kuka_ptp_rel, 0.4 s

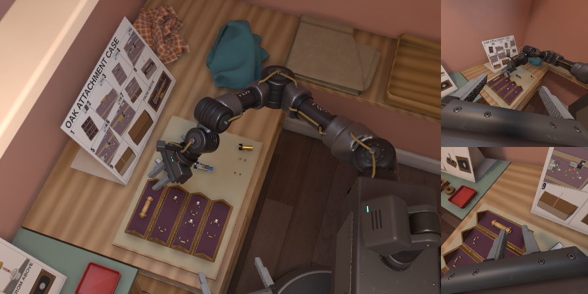R joints 68 47 -60 105 -61 -27 -78, 645 -231 87, 62 35 -70, 49 -87 -1, 32. L joints 125 56 -76 144 -42 1 -44, 387 90 409, 42 -83 -37, -90 -42 -8, 110. Torso joints 632. Camera 381 379 1461, 6 -48 -88, -99 -15 2

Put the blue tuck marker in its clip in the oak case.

R: PTP_REL {A1 1.75, A2 -1.80, A3 -2.03, A4 4.30, A5 -8.87, A6 -13.38, A7 21.50}
